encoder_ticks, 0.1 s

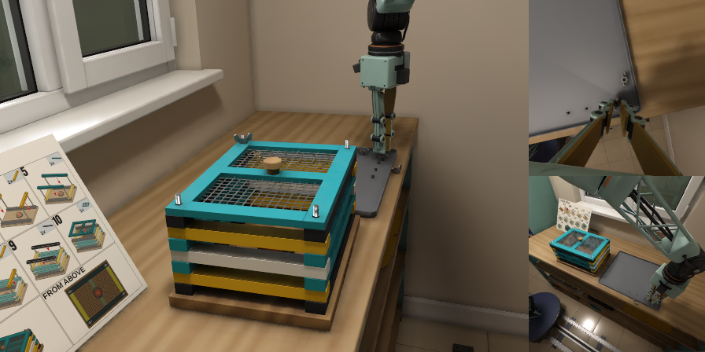R joints 40 68 58 0 54 -47, 818 -659 51, 0 0 -100, 13 -99 0, 17. Torso joints 252. Base. Camera 31 433 492, 71 -60 -37, -66 -75 -5
2502,2825,2703,2047,2665,1508,17,252,0,0,2048

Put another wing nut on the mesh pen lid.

2502,2831,2704,2047,2657,1508,16,252,0,0,2048
